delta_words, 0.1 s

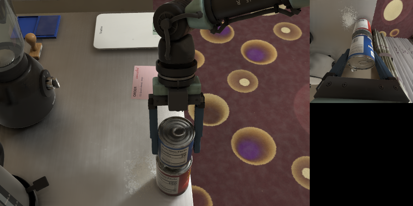R 34 569 339, 1 91 -42, 100 0 3, 68. Camera 740, -1 79 62, 100 1 0

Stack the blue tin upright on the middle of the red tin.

R left 1 down 8 away 1 tipaway 0 close 10
